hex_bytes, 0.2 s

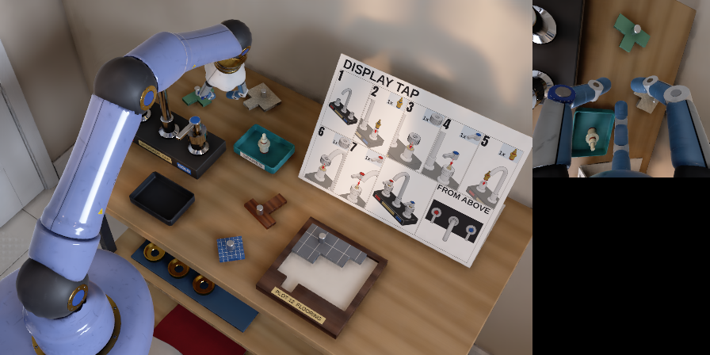R -110 1095 1093, -17 92 37, 79 -10 61, 30, tips 0 -23 146, 19 11 146, -20 11 147. Base. Camera 1212, 0 79 61, 100 0 0

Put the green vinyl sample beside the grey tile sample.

96E82C8F6862820639CB0800800800800800800800800800800800800
